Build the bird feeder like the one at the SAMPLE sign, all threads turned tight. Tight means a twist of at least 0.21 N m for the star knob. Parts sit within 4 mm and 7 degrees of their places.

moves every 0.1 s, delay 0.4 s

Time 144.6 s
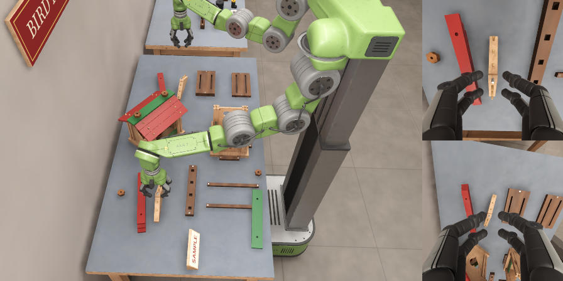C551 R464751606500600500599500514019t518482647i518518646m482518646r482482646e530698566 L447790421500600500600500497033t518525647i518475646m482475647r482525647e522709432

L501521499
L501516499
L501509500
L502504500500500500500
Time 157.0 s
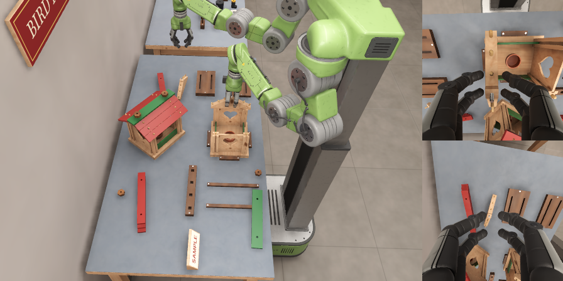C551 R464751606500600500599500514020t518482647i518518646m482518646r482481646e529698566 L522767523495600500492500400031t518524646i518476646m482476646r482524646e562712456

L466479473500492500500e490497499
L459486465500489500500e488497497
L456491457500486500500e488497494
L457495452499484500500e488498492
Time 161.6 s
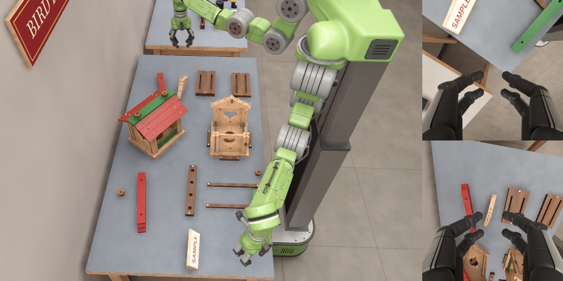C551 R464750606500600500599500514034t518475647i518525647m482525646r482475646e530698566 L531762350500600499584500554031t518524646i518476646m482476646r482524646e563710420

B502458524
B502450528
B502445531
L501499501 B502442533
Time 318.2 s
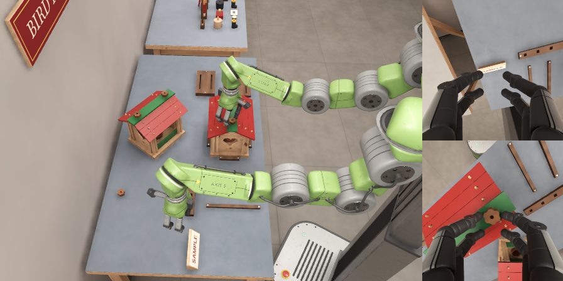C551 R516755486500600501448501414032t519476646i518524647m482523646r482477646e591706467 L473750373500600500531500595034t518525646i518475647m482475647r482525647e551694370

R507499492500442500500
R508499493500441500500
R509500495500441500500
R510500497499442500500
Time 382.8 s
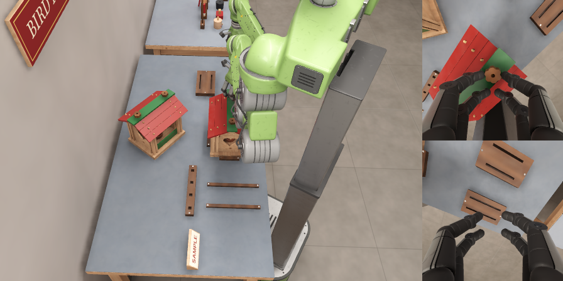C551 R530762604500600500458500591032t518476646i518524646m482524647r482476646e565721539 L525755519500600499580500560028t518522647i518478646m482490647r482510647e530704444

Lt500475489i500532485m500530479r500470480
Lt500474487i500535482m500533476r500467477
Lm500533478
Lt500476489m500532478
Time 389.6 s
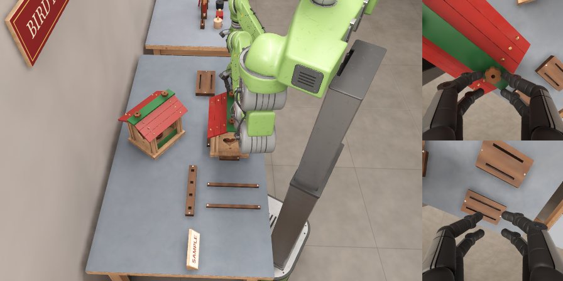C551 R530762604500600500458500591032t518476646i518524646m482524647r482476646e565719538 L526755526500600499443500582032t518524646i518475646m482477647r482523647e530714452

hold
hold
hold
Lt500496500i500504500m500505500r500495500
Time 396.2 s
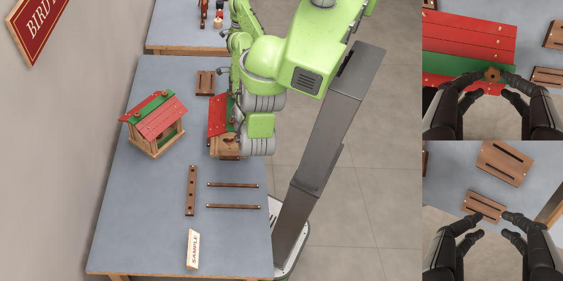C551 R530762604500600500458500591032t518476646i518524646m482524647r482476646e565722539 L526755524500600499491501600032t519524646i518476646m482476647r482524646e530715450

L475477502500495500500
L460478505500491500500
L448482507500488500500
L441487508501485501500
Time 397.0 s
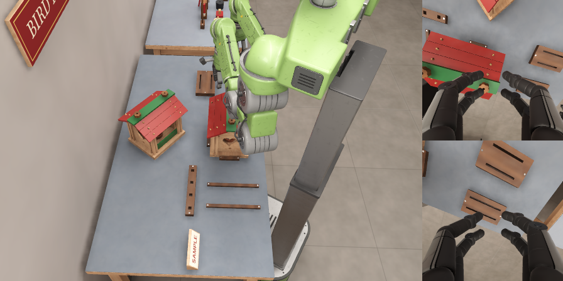C551 R530762604500600500458500591032t518476646i518524646m482524647r482476646e565722539 L506742527501600499476501597032t519524646i518476646m482476647r482524646e524704455

L464495504501492501500
L477496502501496502500
L489498500
hold
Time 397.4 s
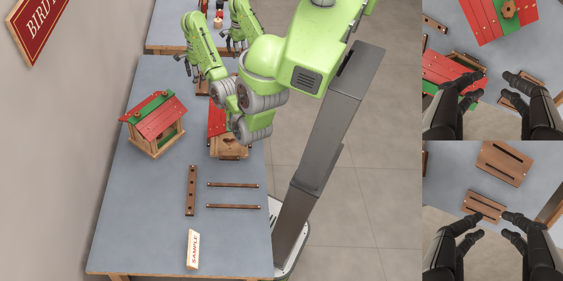C551 R530762604500600500458500591032t518476646i518524646m482524647r482476646e565722539 L480739532501600500454501589032t519524646i518476646m482476647r482524646e512699464

hold
hold
Le500485499
Le500485499
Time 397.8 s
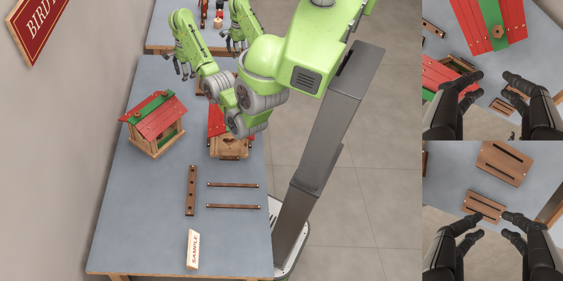C551 R530762604500600500458500591032t518476646i518524646m482524647r482476646e565722539 L471738533500600500449500586032t519524646i518476646m482476647r482524646e506697467

hold
hold
hold
hold
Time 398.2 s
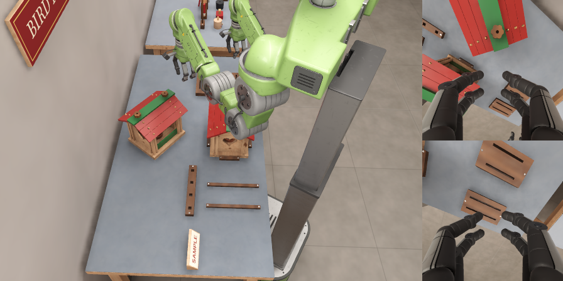C551 R530762604500600500458500591032t518476646i518524646m482524647r482476646e565722539 L471738533500600500450500586032t519524646i518476646m482476647r482524646e506697467

hold
hold
hold
hold
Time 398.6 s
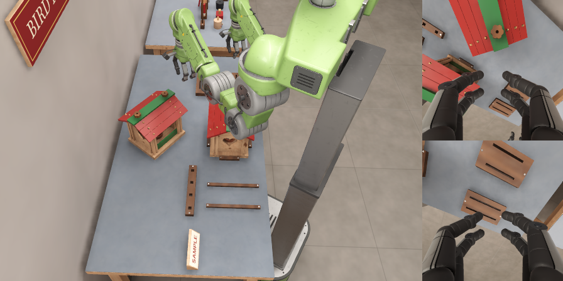C551 R530762604500600500458500591032t518476646i518524646m482524647r482476646e565722539 L471738533500600500450500586032t519524646i518476646m482476647r482524646e506697467

hold
hold
hold
hold
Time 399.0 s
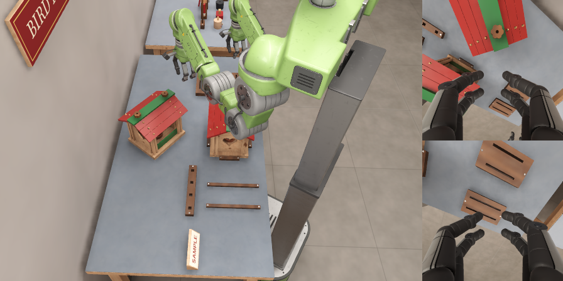C551 R530762604500600500458500591032t518476646i518524646m482524647r482476646e565722539 L471738533500600500450500586032t519524646i518476646m482476647r482524646e506697467

done
